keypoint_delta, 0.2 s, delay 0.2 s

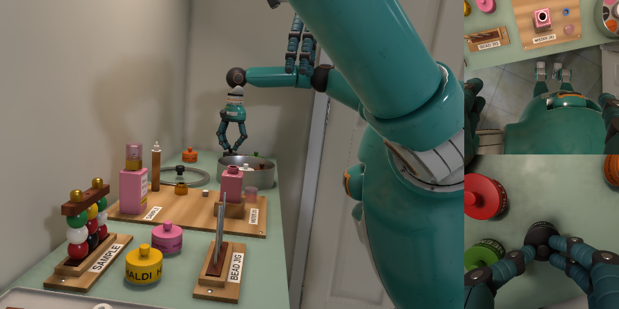R 15 234 1153, 0 100 -1, -89 0 45, 15, tips 0 -16 145, 12 16 146, -12 16 146. L 131 -28 637, 0 100 0, 35 0 94, 126, tips 0 75 145, 12 -74 147, -12 -74 147. Base. Camera 1154, 2 22 97, 100 -8 0

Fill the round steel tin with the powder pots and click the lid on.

R500510500492500504509500496t500502500i500493500m500495500 L500500500
